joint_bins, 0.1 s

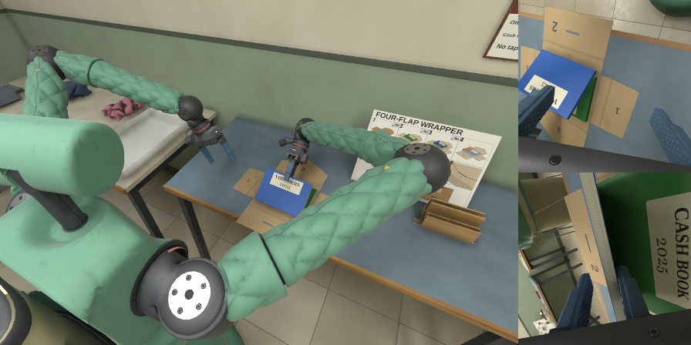R joints 106 39 -121 99 -40 98 -38, 650 -198 94, -76 4 -64, 64 -3 -77, 29. L joints 121 45 -115 132 113 -47 74, 545 30 200, -2 -47 -88, 5 88 -47, 110. Torso joints 563. Base. Camera -29 -444 830, 63 35 -70, 45 -89 -4

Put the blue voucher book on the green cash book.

127 127 128 125 127 129 127 67 128 128 128 128 128 128 128 255 128 128 128 128
